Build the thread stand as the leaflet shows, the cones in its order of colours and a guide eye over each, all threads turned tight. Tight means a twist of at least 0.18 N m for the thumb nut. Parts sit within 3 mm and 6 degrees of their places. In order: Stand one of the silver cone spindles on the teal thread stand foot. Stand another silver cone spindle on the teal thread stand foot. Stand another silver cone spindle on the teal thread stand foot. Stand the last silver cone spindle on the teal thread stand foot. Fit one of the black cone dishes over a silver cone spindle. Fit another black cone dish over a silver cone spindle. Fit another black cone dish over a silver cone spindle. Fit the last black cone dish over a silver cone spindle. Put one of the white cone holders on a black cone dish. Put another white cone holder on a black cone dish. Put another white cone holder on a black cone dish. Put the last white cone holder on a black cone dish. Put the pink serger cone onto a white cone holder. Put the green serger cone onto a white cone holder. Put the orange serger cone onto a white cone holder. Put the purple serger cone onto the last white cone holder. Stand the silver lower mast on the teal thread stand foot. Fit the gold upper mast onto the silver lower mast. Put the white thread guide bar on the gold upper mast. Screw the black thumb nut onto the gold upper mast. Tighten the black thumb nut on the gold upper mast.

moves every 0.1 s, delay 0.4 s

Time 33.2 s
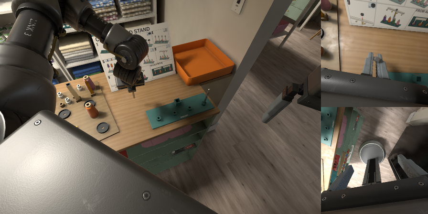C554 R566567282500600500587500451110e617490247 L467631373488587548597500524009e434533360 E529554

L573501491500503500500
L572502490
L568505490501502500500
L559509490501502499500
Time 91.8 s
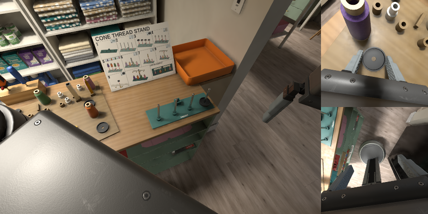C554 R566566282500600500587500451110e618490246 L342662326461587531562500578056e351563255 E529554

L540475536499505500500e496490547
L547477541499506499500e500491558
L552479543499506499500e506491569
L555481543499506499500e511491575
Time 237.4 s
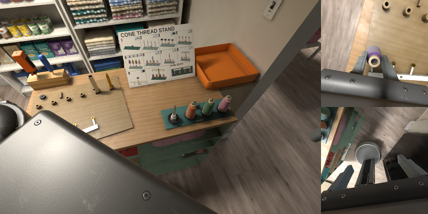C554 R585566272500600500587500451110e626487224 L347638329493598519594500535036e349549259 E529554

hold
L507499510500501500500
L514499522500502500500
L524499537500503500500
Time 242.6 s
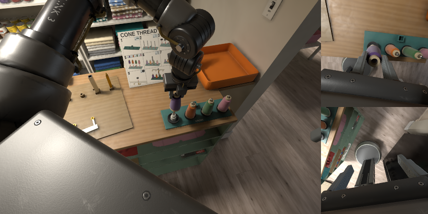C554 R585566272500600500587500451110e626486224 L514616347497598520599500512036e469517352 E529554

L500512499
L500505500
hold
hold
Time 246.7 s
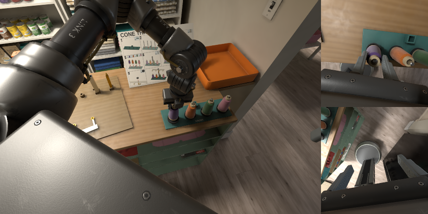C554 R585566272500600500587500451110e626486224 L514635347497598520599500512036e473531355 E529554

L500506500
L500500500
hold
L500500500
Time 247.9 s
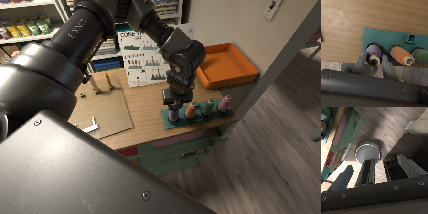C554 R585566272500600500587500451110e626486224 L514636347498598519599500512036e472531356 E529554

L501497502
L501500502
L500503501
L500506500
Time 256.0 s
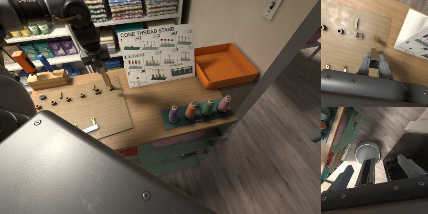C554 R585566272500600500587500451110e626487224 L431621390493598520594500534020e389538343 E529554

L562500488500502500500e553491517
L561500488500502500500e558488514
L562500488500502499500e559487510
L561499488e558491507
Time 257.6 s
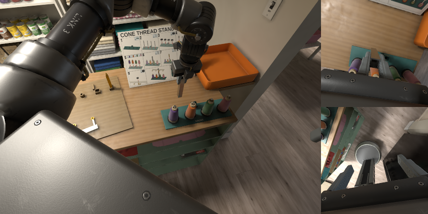C554 R585566272500600500587500451110e626486224 L525622372494598520597501525020e475527354 E529554

L503511500
hold
hold
hold
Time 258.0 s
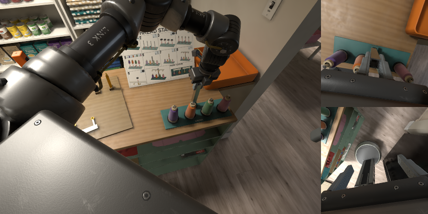C554 R585566272500600500587500451110e625486224 L541629369495598520597501523020e491534348 E529554

L500500500
L499502500
L499504500
L499506500
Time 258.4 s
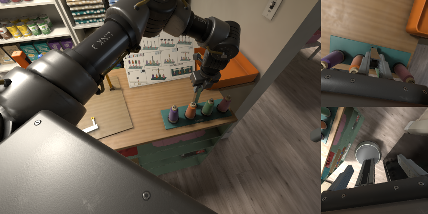C554 R585566272500600500587500451110e626486224 L543632369495598520597500523020e492536348 E529554

L499506500
L499506500
L500506500
L500506500
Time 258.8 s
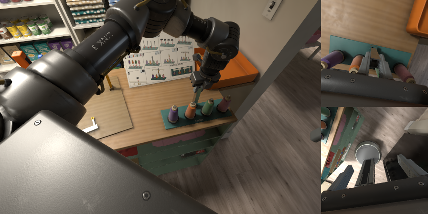C554 R585566272500600500587500451110e626486224 L542632369495598520597500523020e492537348 E529554

L500506499
L500506500
L500506500
L500506500
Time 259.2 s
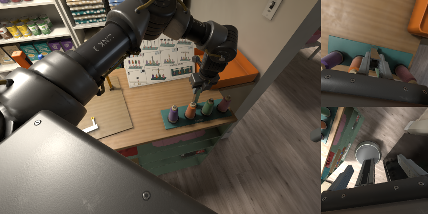C554 R585566272500600500587500451110e626486224 L542635369495598520597500523020e492538348 E529554

L500506499
L499506499
L499505500
hold
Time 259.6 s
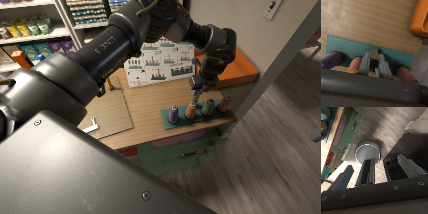C554 R585566272500600500587500451110e626486224 L542637369495598520597500523020e493540348 E529554

L500499500
hold
hold
hold
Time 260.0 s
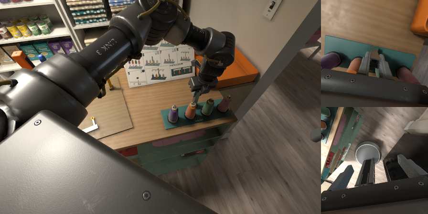C554 R585566272500600500587500451110e626486224 L542640369495598520597500523020e493542348 E529554

hold
hold
L500500500500500500513
hold
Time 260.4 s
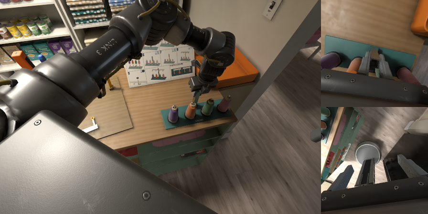C554 R585566272500600500587500451110e626486224 L542640369495598520597500523020e493542348 E529554

hold
hold
L499497499
L499487500
L499474501
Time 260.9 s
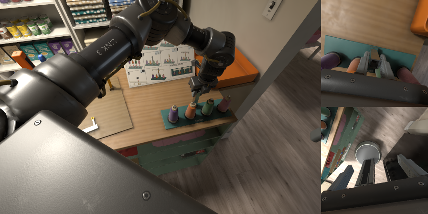C554 R585566272500600500587500451110e626486224 L542640369495598520597500523025e493542348 E529554

L497460504
L493454508
L484458517500499500500
L475469525
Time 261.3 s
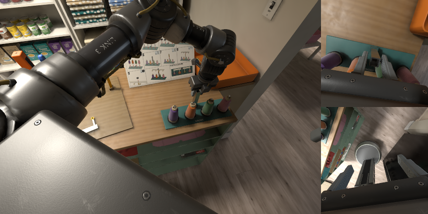C554 R585566272500600500587500451110e626486224 L542637369495598520597500523033e493541348 E529554

L464483534500498501500
L457493539
L453500541500498500500e463497514
L451502539e461497513
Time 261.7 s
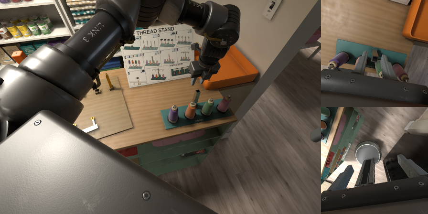C554 R585566272500600500587500451110e625487224 L538621373495598520597500524033e488530349 E529554

L448503535500498500500
L446503532500498500500
L444503529500498500500
L443503526501498500500
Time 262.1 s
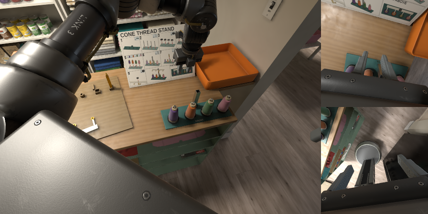C554 R585566272500600500587500451110e626487223 L522618388494598520597500526033e475527354 E529554

L442503522501498500500
L441503518500498500500
L440503514500498500500e450506501
L439503511500498500500
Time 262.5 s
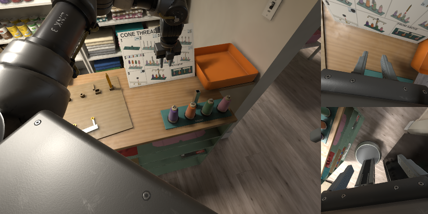C554 R585566272500600500587500451110e626487224 L501620400494598520596500528033e459528358 E529554

L439504506500498500500
L438504503500498500500
L438506498500498500500
L438506496500498501500e446512487
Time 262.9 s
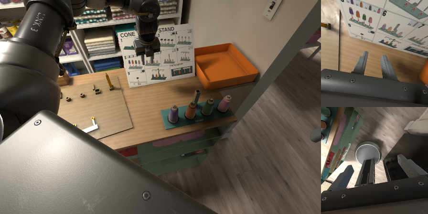C554 R585566272500600500587500451110e626486224 L479621407494598520595500531033e440529360 E529554

L439507492500498501500e447513484
L440508490500498500500e450512482
L446510488500498500500e454510480
L454511488e461515482
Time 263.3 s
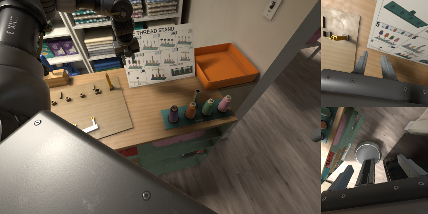C554 R585566272500600500587500451110e626486224 L455623407493598520594500533033e420531357 E529554

L468511491e472515486
L480510494e484512492
L491507498e493504496
hold
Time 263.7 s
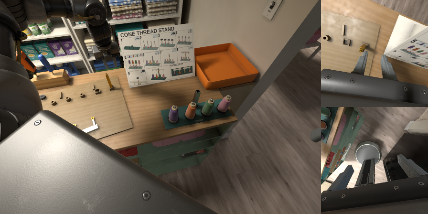C554 R585566272500600500587500451110e626486224 L433626404493598520594500535033e401535350 E529554

L500500500500499500500
hold
hold
L500502500
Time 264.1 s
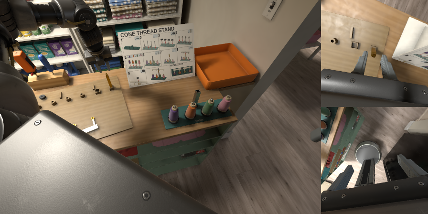C554 R585566272500600500587500451110e626486224 L426629402492598520594500535033e393540346 E529554

L501511500
L501522500
L501529500e502519503
L500531500e501519502
L499526499
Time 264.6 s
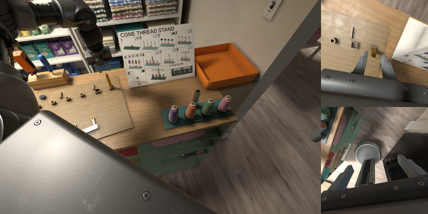C554 R585566272500600500587500451110e626486224 L426629402492598520593500536033e393540346 E529554

L500519500
L500509499
hold
hold
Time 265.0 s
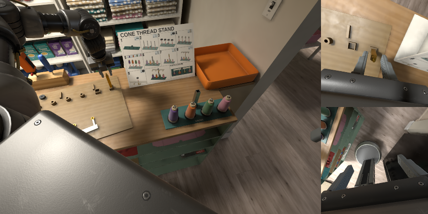C554 R585566272500600500587500451110e626486224 L426639402492598519593500536033e394545348 E529554

L500499500500500500467
hold
hold
L500500500
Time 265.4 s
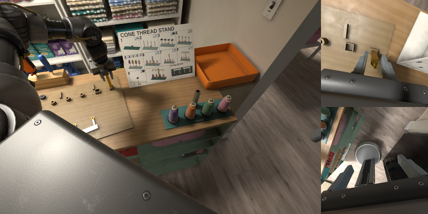C554 R585566272500600500587500451110e626486224 L426644401492598519593500536033e395548348 E529554

hold
hold
L500491500
L501481500
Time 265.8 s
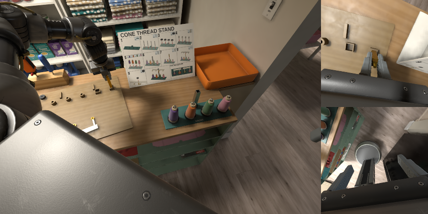C554 R585566272500600500587500451110e626486224 L426644401492598519593500536014e395548348 E529554

L505469499
L511463496500501500500
L524462493
L538467489500501500500
L549476486500502501500e526484513
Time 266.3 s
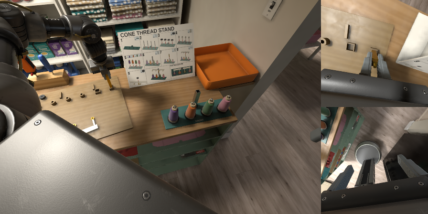C554 R585566272500600500587500451110e626486223 L426641401492598520593500536013e394546347 E529554

L555481485e532484515
L558485484500502500500e539481516
L558485484e540479514
L558485483500502500500e543480513
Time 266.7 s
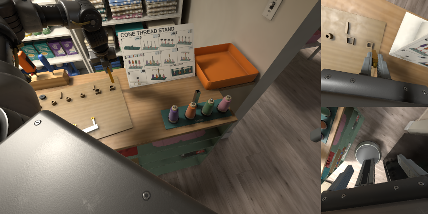C554 R585566272500600500587500451110e626487224 L432629400493598520593500536013e396541348 E529554

L557485483499502500500e547480511
L557486483499502500500e550480509
L557486484500502500500e549480506
L557486484500502500500e552480503
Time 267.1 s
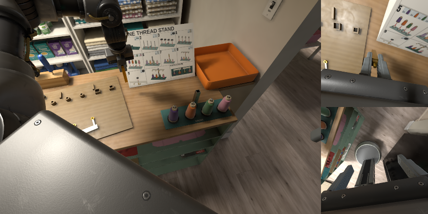C554 R585566272500600500587500451110e626486223 L455622393493598520594500533014e409534354 E529554

L557486484500502500500e553478499
L558485484500502500500e554481497
L557485483500502500500e552488496
L556485484500502500500e550490493
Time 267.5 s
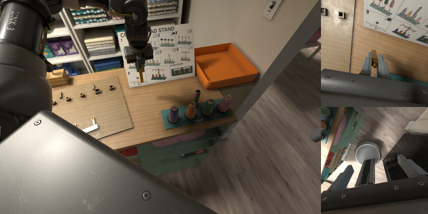C554 R585566272500600500587500451110e626486224 L477616387493598520595501531014e428526358 E529554

L557486484500502499500e554484487
L558486484500502499500e555484484
L557487483500502500500e553490483
L558490483500502500500e553497482
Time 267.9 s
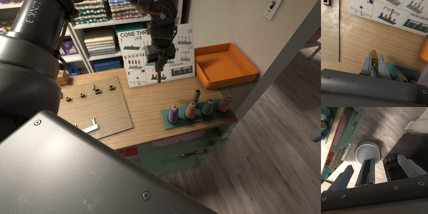C554 R585566272500600500587500451110e626486224 L499611381493598520596501528014e449520357 E529554

L555496484501502500500
L548504487
L537511489500502500500
L523515494
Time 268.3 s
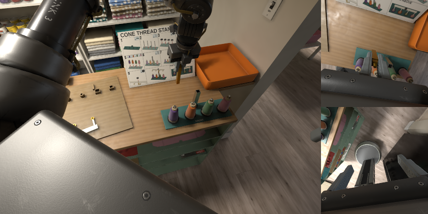C554 R585566272500600500587500451110e626486224 L521606375494598520597501526014e469515352 E529554

L510515497
L502510499
hold
hold
